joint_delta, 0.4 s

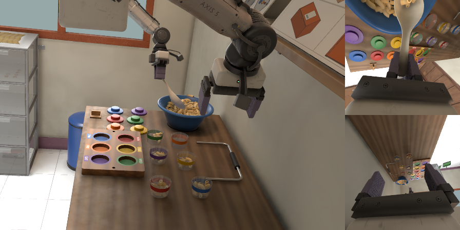R joints 46 114 -70 123 113 -60 -84, 255 -507 472, 2 31 -95, -100 7 0, 94. L joints 16 75 -56 99 97 -50 10, 335 427 224, -3 -43 -90, 6 -90 43, 18. Torso joints 629. Base. Camera -78 -1245 775, 26 88 -39, 96 -23 13

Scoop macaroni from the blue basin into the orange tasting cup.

R500500500500500500500500 L459538475645217621813482
